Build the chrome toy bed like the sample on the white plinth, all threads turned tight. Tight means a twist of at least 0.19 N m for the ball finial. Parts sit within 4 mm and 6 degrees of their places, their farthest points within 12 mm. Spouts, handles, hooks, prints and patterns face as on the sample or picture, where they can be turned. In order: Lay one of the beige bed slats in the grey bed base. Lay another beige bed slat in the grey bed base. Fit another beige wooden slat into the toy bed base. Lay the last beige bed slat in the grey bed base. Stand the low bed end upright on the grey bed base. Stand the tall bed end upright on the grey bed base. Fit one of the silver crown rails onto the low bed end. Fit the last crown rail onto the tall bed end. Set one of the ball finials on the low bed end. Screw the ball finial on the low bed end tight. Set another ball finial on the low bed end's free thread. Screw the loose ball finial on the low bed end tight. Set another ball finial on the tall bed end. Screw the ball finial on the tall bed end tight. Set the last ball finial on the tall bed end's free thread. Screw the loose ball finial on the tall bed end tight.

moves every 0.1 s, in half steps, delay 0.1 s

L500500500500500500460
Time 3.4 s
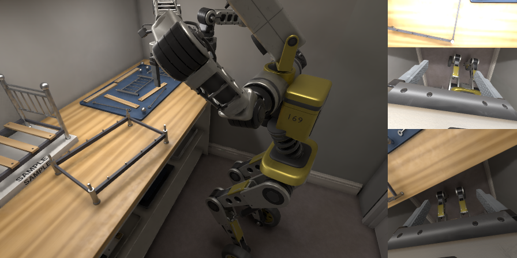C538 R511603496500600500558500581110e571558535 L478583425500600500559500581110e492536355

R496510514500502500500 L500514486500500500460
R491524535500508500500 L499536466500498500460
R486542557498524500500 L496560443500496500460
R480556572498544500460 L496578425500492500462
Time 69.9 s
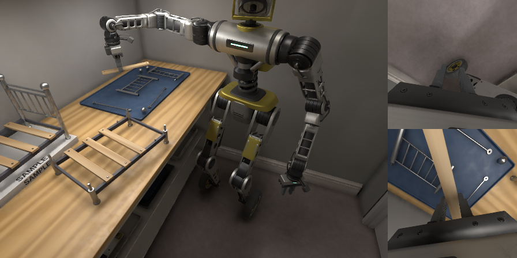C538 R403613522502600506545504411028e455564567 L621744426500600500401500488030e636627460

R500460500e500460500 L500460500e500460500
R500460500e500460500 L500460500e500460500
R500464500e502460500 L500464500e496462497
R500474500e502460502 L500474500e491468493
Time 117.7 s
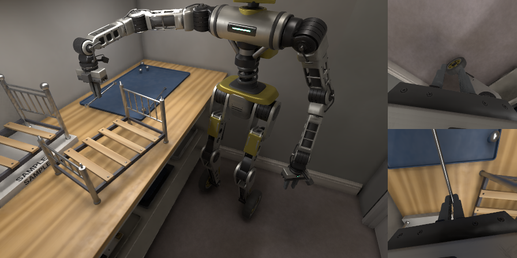C538 R393622463499600498599501489006e434558522 L621733426500600500401500488030e634615459

R517468452502432500500
R517468450500430500500
R519466448500430498500
R519466446502436498500
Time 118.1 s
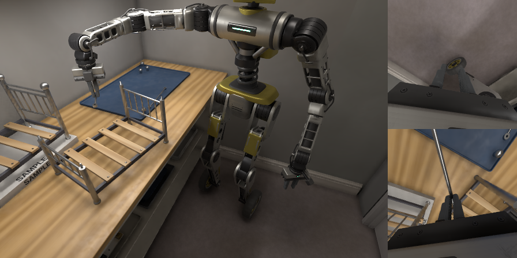C538 R396615452500600499591501540006e433556513 L621733426500600500401500488030e634615459

R519470446502454500500
R519476452500472500500
R510486473500486500500
hold
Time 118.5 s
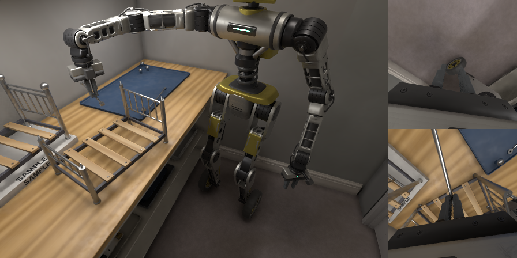C538 R400609441501600500575500567006e434554505 L621733426500600500401500488030e634615459

R500502500
hold
hold
hold
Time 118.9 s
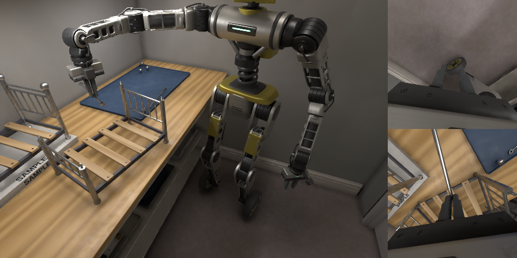C538 R400609441501600500574500567006e434555505 L621733426500600500401500488030e634615459

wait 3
B500500505
Re498492500 B500500518
R502500498 B500500535
R503500496 B500500550
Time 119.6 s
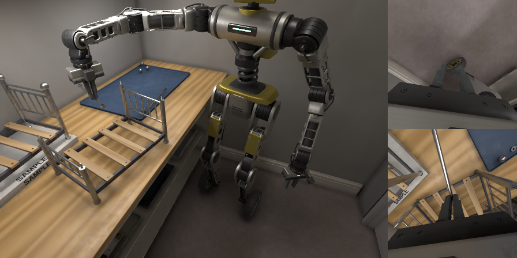C538 R403609433501600500571500571006e433554498 L624733430500600500401500483030e636616463

L502500500 B500500559
B500500559
B500500551
B500500538
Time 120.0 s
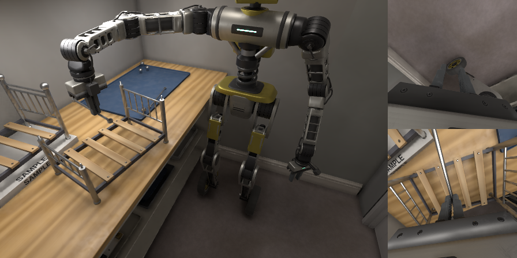C538 R416609406501600500557500582006e434554476 L634733442500600500406500466030e640615477

B500500520
R498500502 B505500505
R497500504 L498500500 B517500499
B532500499
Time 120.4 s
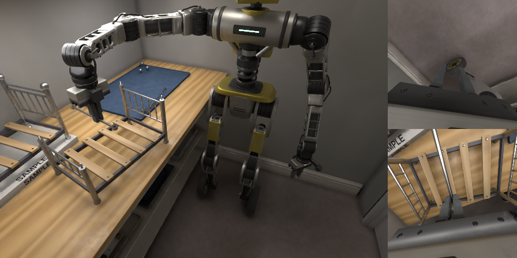C538 R417609399500600500555500584006e433554469 L634733442500600499407500463030e639615477

B545500500
B553500500
B555500500
B552500500
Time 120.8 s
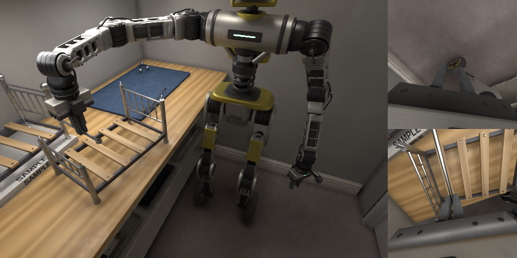C538 R409609379501600500555500584006e425554449 L625733422500600500407500463030e630615457

R500498500 B543500500
B529500500
B513500500
hold
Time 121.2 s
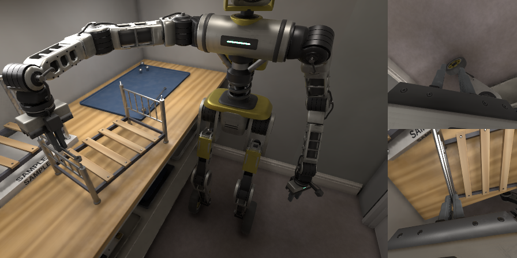C538 R403609366501600500555499584006e419554436 L620734409500600500407500463030e625616444

hold
hold
hold
hold
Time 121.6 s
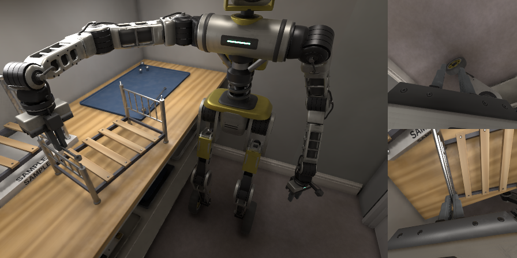C538 R403609367501600500555500584006e420554437 L620733409500600500407500463030e625615444

hold
R500506500
R498514498
hold
hold
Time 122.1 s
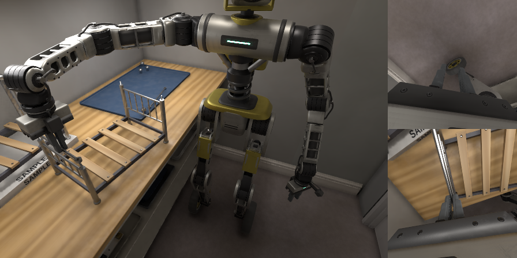C538 R403611366501600500555500584006e420554436 L620733409500600500407500463030e625615444

R500500500498502500500
hold
R500500500500500500500
hold
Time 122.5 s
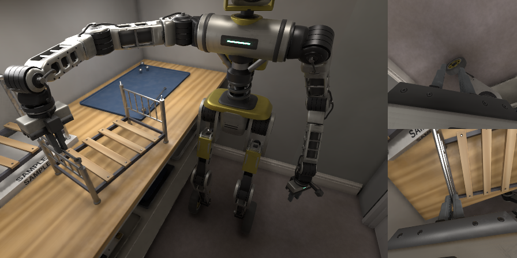C538 R403611366501600499555500583006e420554437 L620733409500600500407500463030e625615444

R500504500
R500506500502500498500
R502508498
R502510498
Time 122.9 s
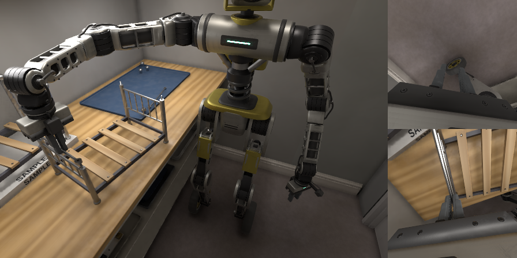C538 R403612366502600500555499584006e420555436 L620733409500600500407500463030e625615444

R500510500
R500510500
R500512500
R500512500
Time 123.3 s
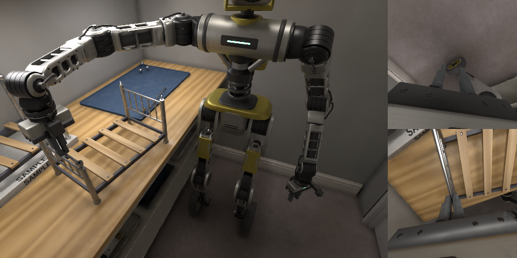C538 R403614366502600500555499584006e420556436 L620733409500600500407500463030e625615444

R500510500
R500510500
R500510500
R500510500
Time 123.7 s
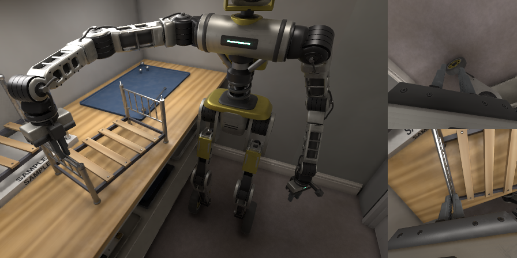C538 R403617366502600500555499583006e420557436 L620733409500600500407500463030e625615444

R500510500
R500510500
R500500500
hold
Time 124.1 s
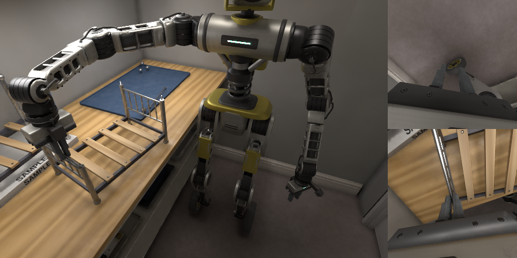C538 R403617366501600500555499584006e420557436 L620734409500600500407500463030e625615444

hold
hold
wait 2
R500500500500500500512
hold
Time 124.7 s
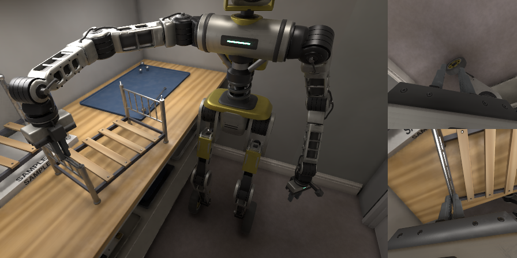C538 R403617366501600500555499584011e420557436 L620733409500600500407500463030e625615444

hold
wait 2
R502492502
R505478505
R515474510
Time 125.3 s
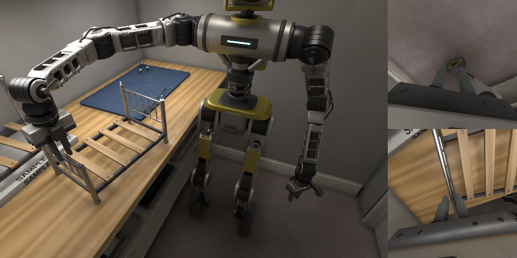C538 R404616366501600501555499584018e420556436 L620733409500600500407500463030e625615444

R524482517500504500500
R522492517498506500500
hold
hold
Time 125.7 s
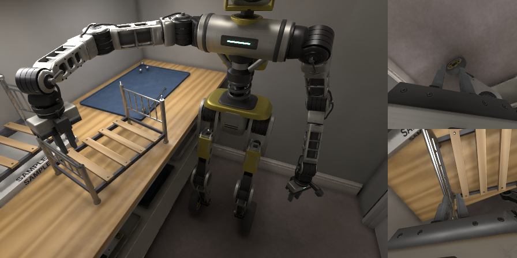C538 R408613369501600499557500582018e418555441 L620733409500600500407500463030e625615444

R500500500
R502500500
B499500500
B490500500
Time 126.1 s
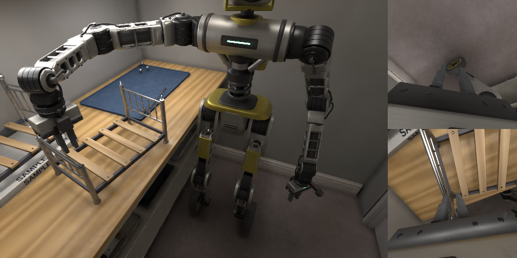C538 R408613369501600499557500582018e418555441 L620733409500600500407500463030e625615444

B476500501
B461500502
B450500502
B445500502
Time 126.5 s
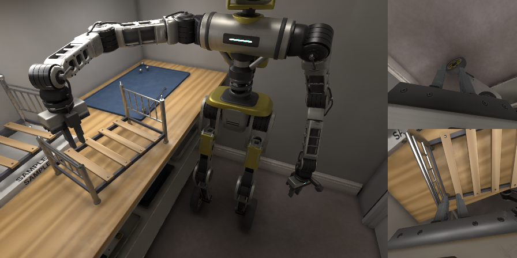C538 R413613380501600500557499582018e424555454 L625733421500600500407500463030e631615459

B446500502
B452500502
B463500502
B478500501
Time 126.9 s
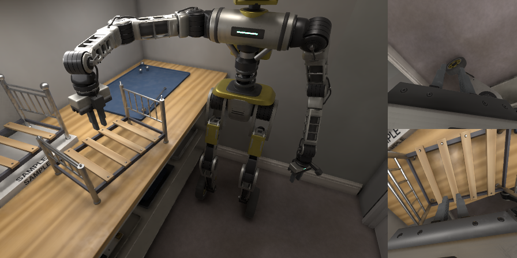C538 R422612400501600499556500583018e432555473 L634733442500600500408500462030e639615479

B493500499
B501500493
B502500482
B500500470
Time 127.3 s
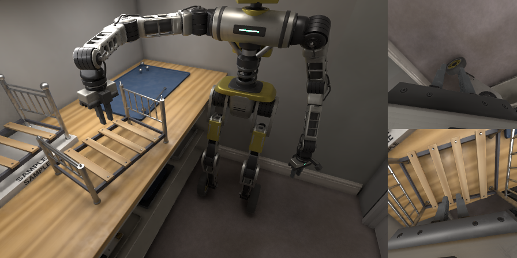C538 R423613405501600500557500582018e433555478 L635734444500600500407500463030e640615478

R497498504 B500500459
B500500450
L498500498 B499500442
R500500502 B499500435
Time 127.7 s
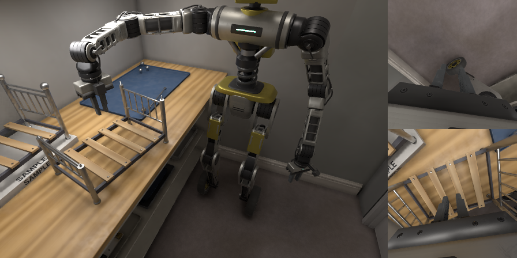C538 R412613424501600499568500573018e432555497 L628734434500600500403500476030e637616467

B500500429
B500500425
B500500423
R502500502 B500500423
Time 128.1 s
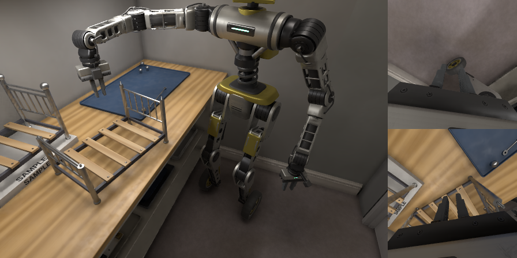C538 R401613458501600499582500557018e437555526 L614733421500600500400500498030e630616450

B500500425
B500500428
B500500432
R500500498 B500500438
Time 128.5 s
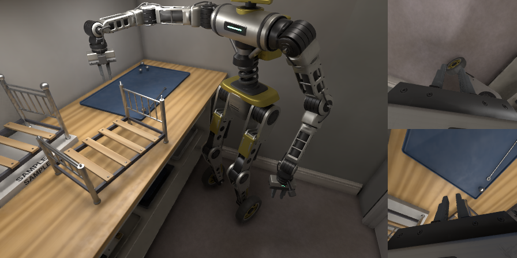C538 R398613495501600499593500537018e448555552 L597733410500600500402500521030e619616435

B500500446
B500500455
B500500466
R498500498 B500500476
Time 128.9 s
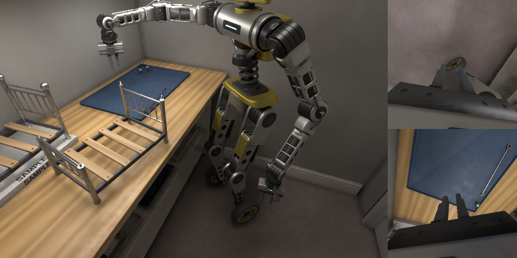C538 R401613520501600498598500522018e458555567 L584733405500600500407500536030e610616427

L502500500 B500500487
R501500496
R500500498
hold
